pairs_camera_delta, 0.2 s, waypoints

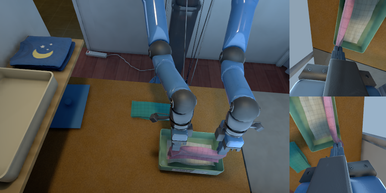R 117 188 685, 1 78 63, -7 63 -77, 3. L 289 204 681, -2 75 67, 8 -66 75, 2. Base. Camera 862, 2 -56 -83

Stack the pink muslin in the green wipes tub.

R: position x=-2 y=+28 z=+22 rotation rx=+1.0 ry=+0.3 rz=+0.2 grip=-2 | L: position x=-2 y=+27 z=+22 rotation rx=+1.3 ry=+0.1 rz=-0.1 grip=-2 | base forward=+0 left=+0 turn_left=+0.0
